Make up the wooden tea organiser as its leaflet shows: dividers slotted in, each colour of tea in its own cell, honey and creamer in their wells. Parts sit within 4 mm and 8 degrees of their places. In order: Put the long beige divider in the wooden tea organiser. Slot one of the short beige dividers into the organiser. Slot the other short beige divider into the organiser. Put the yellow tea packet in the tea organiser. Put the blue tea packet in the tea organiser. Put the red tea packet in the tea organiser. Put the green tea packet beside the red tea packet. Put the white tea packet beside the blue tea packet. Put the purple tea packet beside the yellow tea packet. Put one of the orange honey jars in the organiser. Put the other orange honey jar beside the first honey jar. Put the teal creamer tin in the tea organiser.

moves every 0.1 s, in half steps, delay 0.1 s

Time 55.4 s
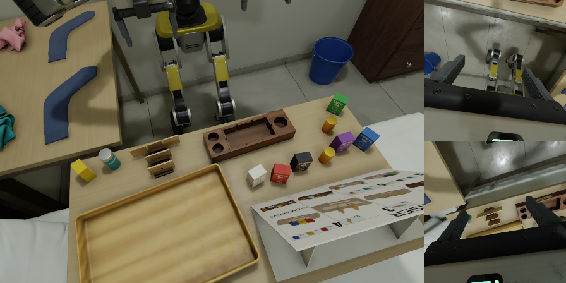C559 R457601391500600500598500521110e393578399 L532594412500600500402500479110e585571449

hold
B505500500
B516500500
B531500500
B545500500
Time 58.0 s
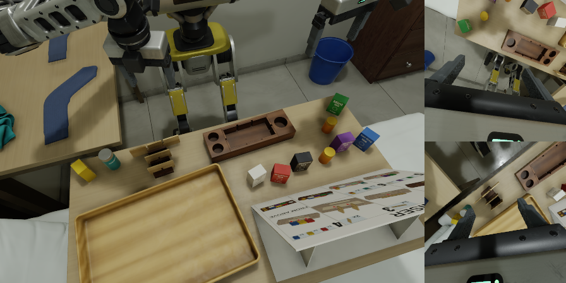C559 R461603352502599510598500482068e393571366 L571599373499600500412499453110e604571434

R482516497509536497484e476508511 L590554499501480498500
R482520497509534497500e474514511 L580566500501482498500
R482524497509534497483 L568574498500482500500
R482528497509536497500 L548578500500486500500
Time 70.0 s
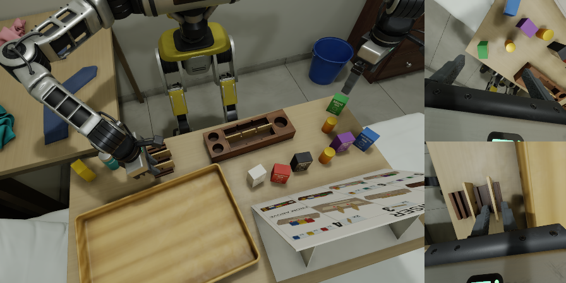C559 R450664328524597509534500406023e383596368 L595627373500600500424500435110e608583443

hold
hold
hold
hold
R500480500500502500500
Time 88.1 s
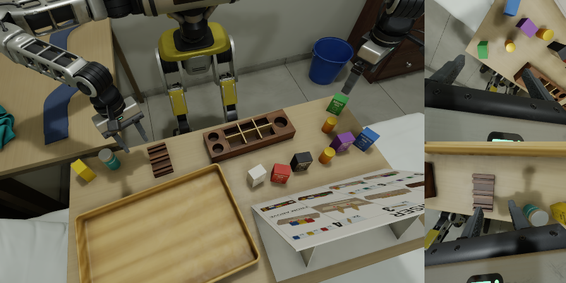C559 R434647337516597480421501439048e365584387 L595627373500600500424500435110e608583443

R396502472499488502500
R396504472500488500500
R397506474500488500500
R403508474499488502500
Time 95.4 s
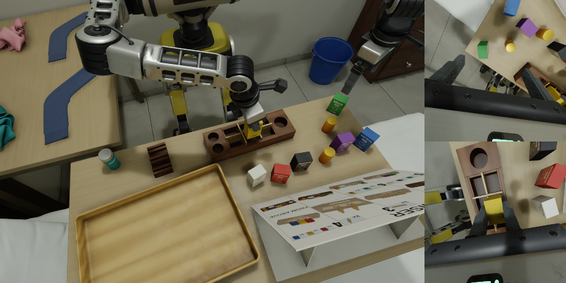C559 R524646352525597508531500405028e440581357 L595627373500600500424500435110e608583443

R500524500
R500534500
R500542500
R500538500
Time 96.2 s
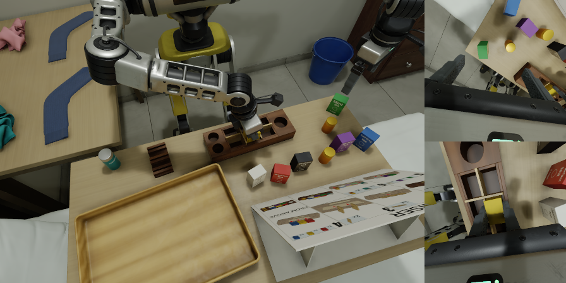C559 R524658352525597508531500405028e441587356 L595627373500600500424500435110e608583443

hold
hold
hold
R500502500500500500515
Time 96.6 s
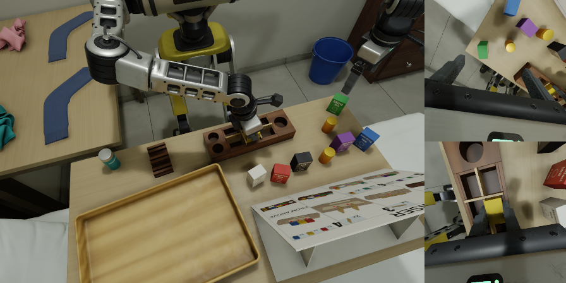C559 R524658352525597508531500405028e441587356 L595627373500600500424500435110e608583443

R500502500500500500509
hold
hold
R500496500 L503500497500500500494
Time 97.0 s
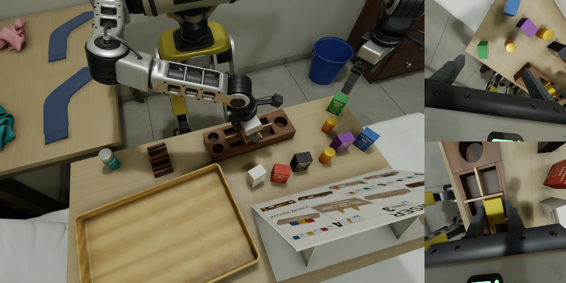C559 R524658352525597508531500405037e441587356 L595627373500600500424500435110e608583443

R500478500 L509500486
R498456499500498500500 L518504470500500500469
R485432500501494498500 L529510453
R471416497501490498500 L538518439500500500473
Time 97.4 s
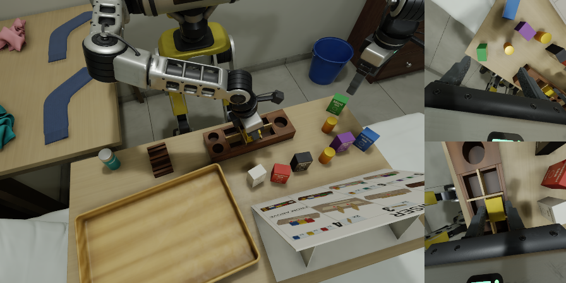C559 R524652352525596508532500405037e439582356 L598628369500600500424500435073e607582438

R446418492503486497500 L542528433
R424428489503484497500 L542540433
R408440486503482497500 L537556440
R402450486503482497500 L530566451
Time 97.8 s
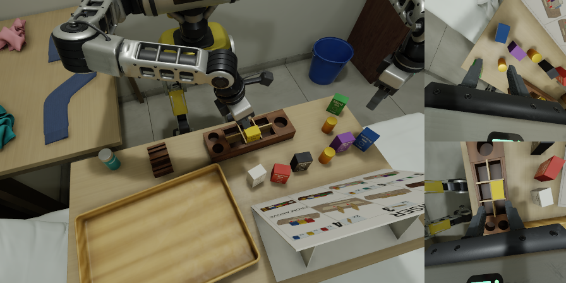C559 R511635351527596512542500409037e423576356 L607635355500600500424500435048e604583425

R397462487504482495500e403494514 L523570467
R393470486504482495500e404498520 L512566481
R391476487503482497500 L507550492
R389480486503482497500 L503534497
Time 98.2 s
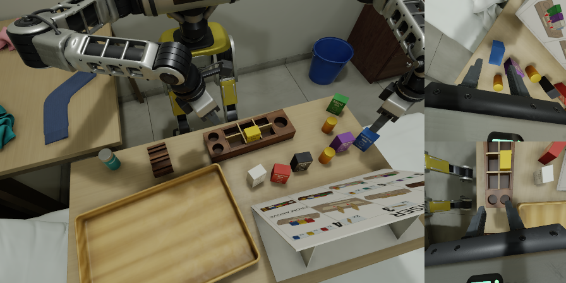C559 R489627348528594517553500415037e402576360 L611649349500600500424500435048e602587420

R390484484503482497500 L501518498
R390490484504482499500
R390494484504482499500
R388496484505482497500e437510541
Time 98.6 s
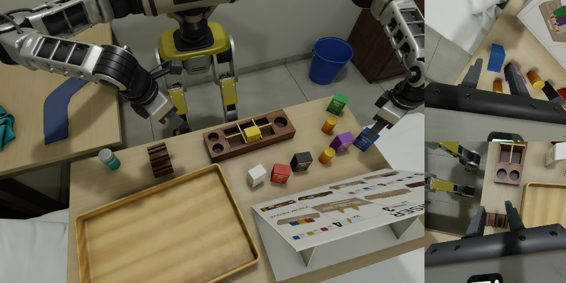C559 R465624345528593523564500423037e385580368 L611652348500600500424500435048e602588419

R387498486505480497500
R389502486503480497500
R400508485503480497500
R414512488505482497500
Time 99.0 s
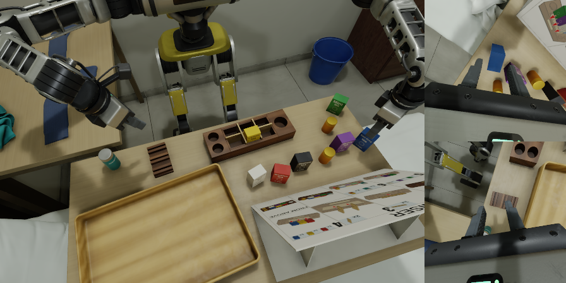C559 R441623341527592529574499433037e375583376 L611652348500600500424500435048e602588419

R442514492504486499500
R465514498502490501500
R485508500502494501500
hold
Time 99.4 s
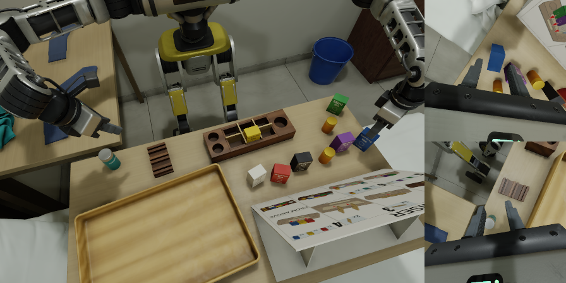C559 R430626340525591534581500441037e372585378 L611652348500600500424500435048e602588419

hold
hold
hold
L497516501
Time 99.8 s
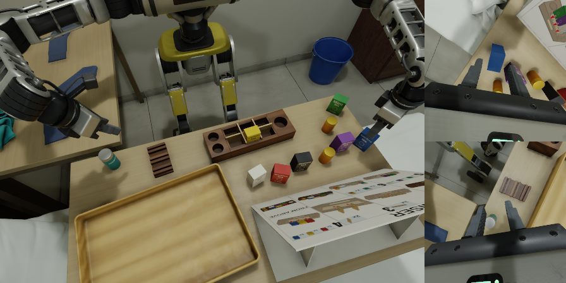C559 R430626340525590535581500441037e373585378 L611652348500600500424500435048e602588419

L496532501500502500500e499504497
L498544499
L499542497
L500532500
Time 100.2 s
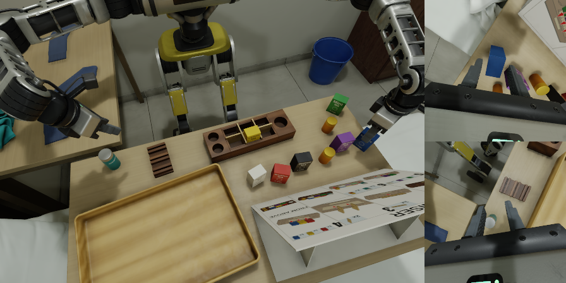C559 R430626340525591534581500441037e373585378 L611660348500600500423500436048e601591418

L500514500
hold
L500500500
L502500501500500500460
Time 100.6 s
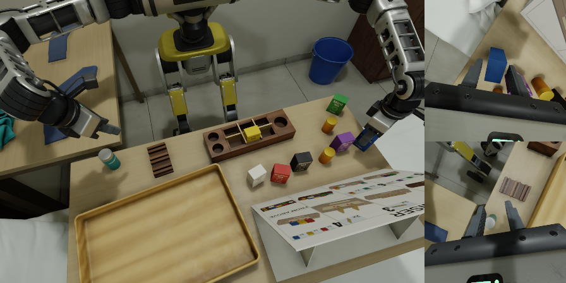C559 R430626340525591534581500441037e373585378 L611662348500600500423500436048e601591418

L500500500500500500460
L500500500500500500463
hold
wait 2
L500480500
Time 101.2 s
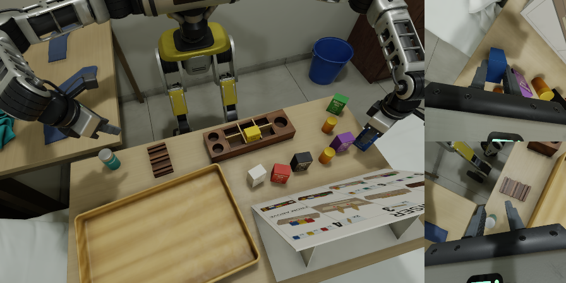C559 R430626340525590534581500441037e373585378 L611662348500600500423500436028e601591418

L498454499500498500500
L489428501500490500500
L475416500502482501500
L449418501502476501500
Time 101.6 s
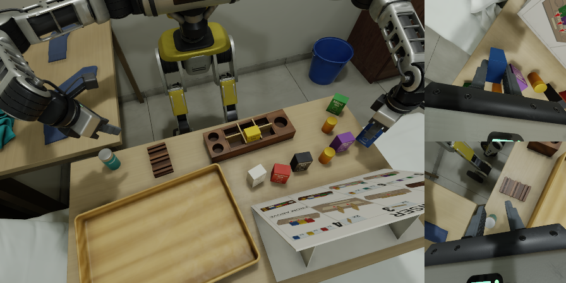C559 R430626340525590535581500441037e373585378 L609651348500600500427500432028e602586420

L423428499500470500500
L406444500500466500500
L398456499499466502500e491472489
L393468500499466502500
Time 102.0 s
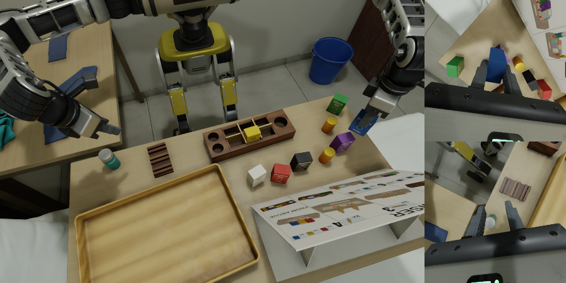C559 R430626340525590535581500441037e373585378 L592636348501600500444500417028e601581420

L391474500499468502500
L391480500502468501500
L391486500502468501500
L389492501499468502500e470480461
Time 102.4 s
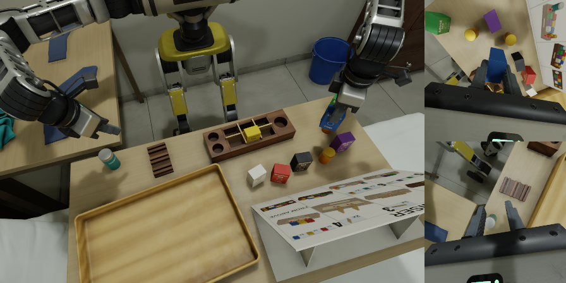C559 R430626340525591535581500441037e373584378 L569631348501600500465501406028e597577413

L387494500499468502500
L387498500500466500500
L389504499500466500500
L389510499499466502500
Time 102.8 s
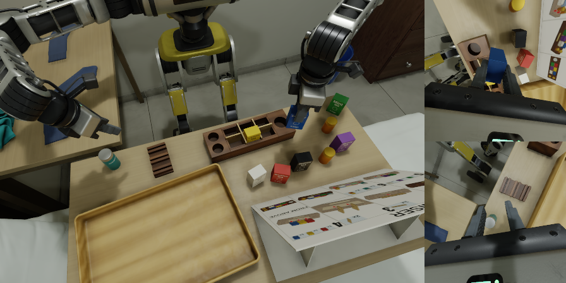C559 R430626340525591535581500441037e373585378 L545630348501600500488500401028e588573403

L389516499499466502500e444488451
L393524500500464500500
L399532500500464500500
L420544500499466502500
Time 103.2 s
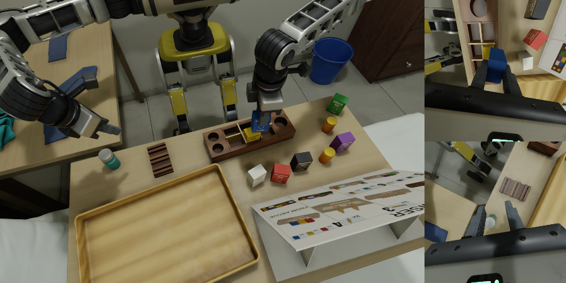C559 R430626340525591534581500441037e373585378 L522634348501600500514500401028e575572393

L446552500499470502500
L473546500499482502500
L490536499
L498520499
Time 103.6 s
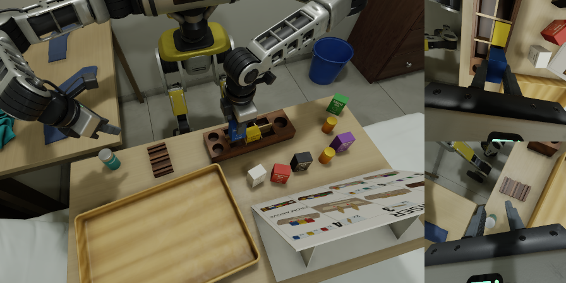C559 R430626340525591534581500441037e373585378 L511644348500600500531500405028e570576388

hold
hold
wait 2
L502504501500498500500
L504510501
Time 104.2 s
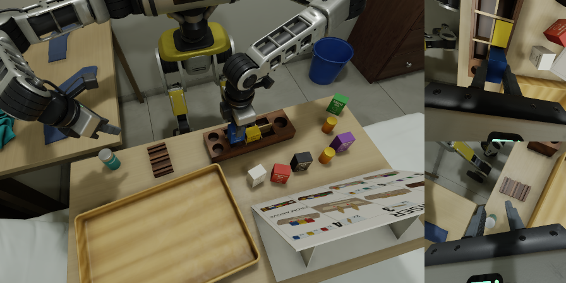C559 R430626340525590534581500441037e373585378 L511646348500600500531500405028e570577388

L502518501
L500524500
L500534500
L500540500
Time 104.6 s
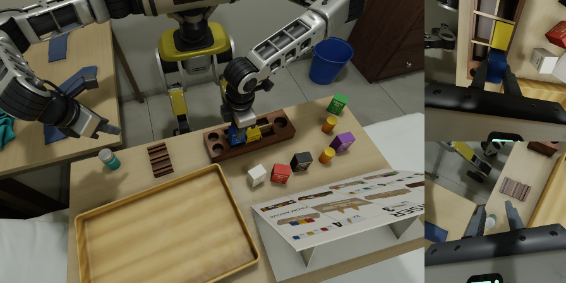C559 R430626340525590534581500441037e373585378 L512650348500600500532500405028e570579388

L500538500
L500530500
L500518500
L500510500
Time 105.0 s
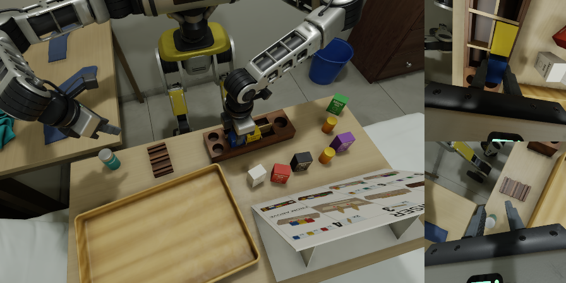C559 R430626340525591534581500441037e373585378 L512658348500600500532500405028e570583387

hold
hold
L500500500
hold
L500500500500500500515
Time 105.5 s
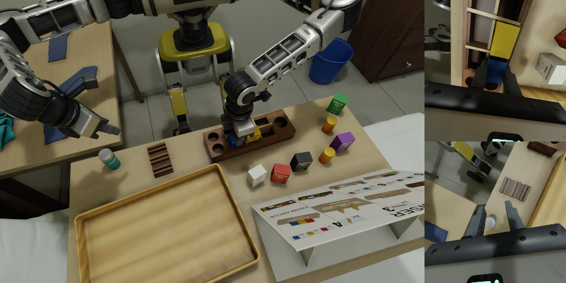C559 R430626340525590534581500441037e373585378 L512659348500600500532500405028e569583387

L500500500500500500509
L500496500
L500480500
L503460497500502500500e501474504
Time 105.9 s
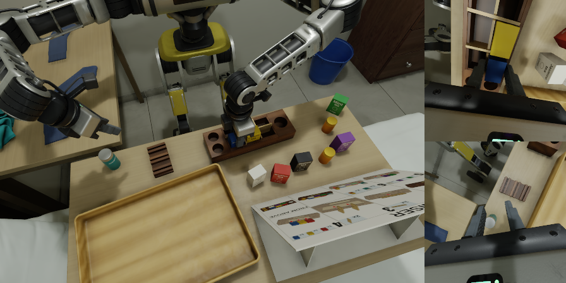C559 R430626340525590535581500441037e373585378 L512657348500600500532500405037e570582387

L522452482500514500500
L544456461501526498507
L564470442500534500500
L578482432500536500503
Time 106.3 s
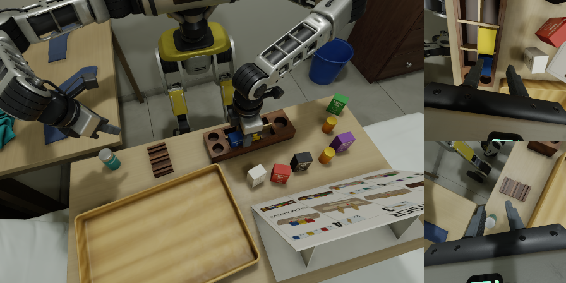C559 R430626340525590534581500441037e373584378 L520648341500600500516500401044e572579389

L583494429500536500500
L580504431500536500500
L572512439498532499500
L558516449498528499500
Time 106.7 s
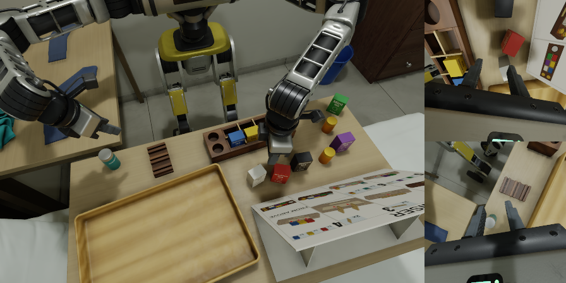C559 R430626340525591534581500441037e373584378 L537648326499600500491500400048e573583388

L538518466499522497500
L518518483501516498500
L506512494
hold
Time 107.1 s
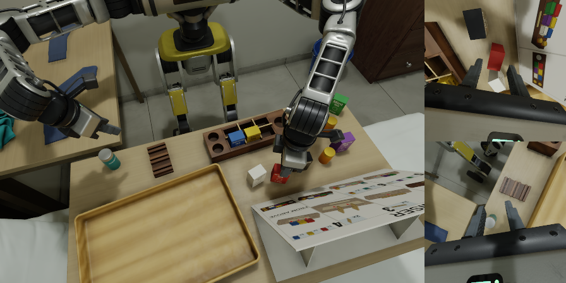C559 R430626340525591534581500441037e373584378 L542651322500600501479501402048e570586387

L500500500498500499500
hold
hold
L498516499
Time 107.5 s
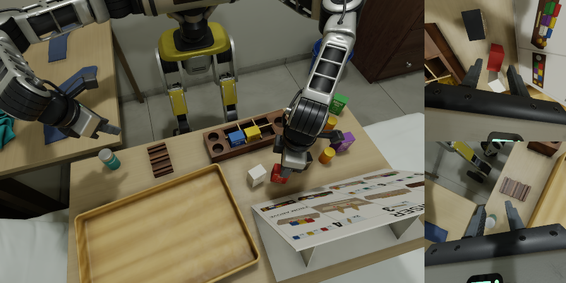C559 R430626340525591534581500441037e373584378 L542651322500600500479500402048e571586387

L498534499
L497546501
L498544499
L500530500
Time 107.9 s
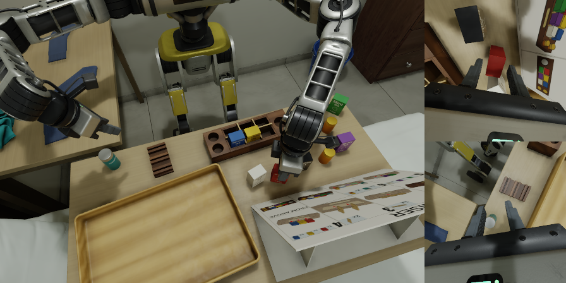C559 R430626340525591534581500441037e373584378 L542660322500600500479500402048e570590386

L500514500
hold
hold
L500498500500500500460
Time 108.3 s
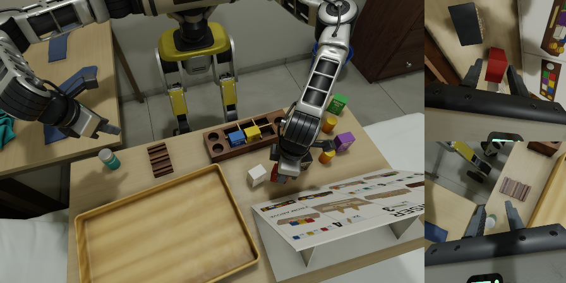C559 R430626340525591534581500441037e373584378 L542662322500600500479500402048e570591386

L500498500500500500460
L500500500500500500466
hold
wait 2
L500482500500498500500
